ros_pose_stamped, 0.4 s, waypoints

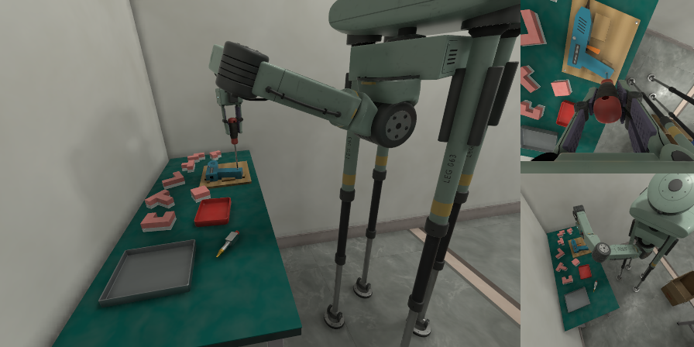R 342 -495 213, 0 -1 -100, -97 25 0, 32. Base. Camera 828 260 414, -57 -72 -41, -76 65 -7
pose: {position: {x: 0.3421, y: -0.4947, z: 0.2128}, orientation: {x: 0.614, y: -0.790, z: 0.002, w: 0.002}}
gripper: {position: 0.0315}
base: {forward: 0.0000, left: 0.0000, turn_left: 0.000}

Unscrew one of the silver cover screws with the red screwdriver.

pose: {position: {x: 0.3439, y: -0.4948, z: 0.2078}, orientation: {x: 0.918, y: -0.396, z: -0.001, w: 0.002}}
gripper: {position: 0.0226}
